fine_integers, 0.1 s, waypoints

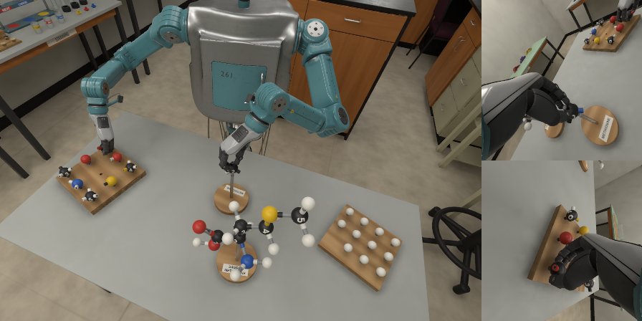R 348 -484 55, 4 -38 -92, 81 56 -19, 28, tips 15 24 125, 24 67 125, 7 68 125. L 487 25 209, 1 0 -100, -68 74 0, 12, tips 15 -33 124, 24 -60 125, 6 -60 125. Base. Camera 951 66 779, -64 -3 -77, -10 99 5
34802,-48366,5461,12968,25756,-4848,2821,1502,2402,12458,2387,6663,12550,670,6782,12513,48745,2461,20937,-11402,29216,-14,1160,1490,-3336,12423,2385,-5966,12526,613,-6026,12500,0,0,0

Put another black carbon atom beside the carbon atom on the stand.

34813,-48365,5464,12967,25752,-4846,1348,1533,3245,12248,2314,6182,12445,583,6615,12402,48674,2383,20662,-11560,29243,-58,0,1590,-3636,12423,2401,-6004,12597,613,-5626,12500,-19,48,1
